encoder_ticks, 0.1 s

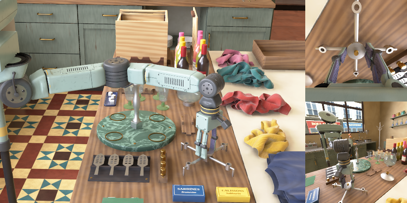R joints -23 94 89 54 88 93 14, 898 -50 56, 1 0 -100, -71 -71 0, 51. Torso joints 619. Base. Camera 708 -1403 858, 0 91 -42, 100 1 2
1790,3114,3058,2658,3049,3105,2207,51,619,0,0,2048

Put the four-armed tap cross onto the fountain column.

1791,3117,3056,2657,3047,3108,2207,39,619,0,0,2048
